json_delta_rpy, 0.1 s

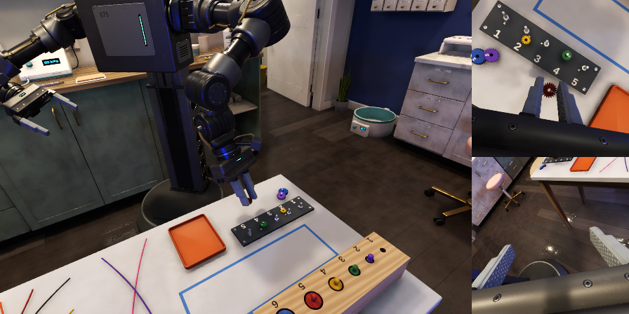R 466 -56 212, -9 84 -53, 97 -5 -25, 110. L 535 533 56, 18 40 -90, 90 -43 0, 21. Camera 1010 652 487, -81 -25 -53, -26 97 -6

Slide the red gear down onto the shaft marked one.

{"left": {"position": {"x": -1.7, "y": 5.5, "z": 0.1}, "rotation": {"roll": 0.0, "pitch": 0.1, "yaw": -3.7}, "grip": 0.00}}
